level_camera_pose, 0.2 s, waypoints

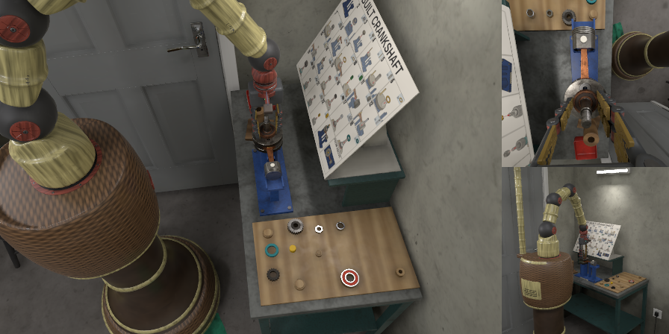R -13 887 763, -1 100 -1, -99 -1 -11, 51. Base. Camera 1096, -6 82 57, 100 7 0
R497722441499600499401499489051 B500500500

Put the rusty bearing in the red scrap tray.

R497721441499600500401499488044 B501500500
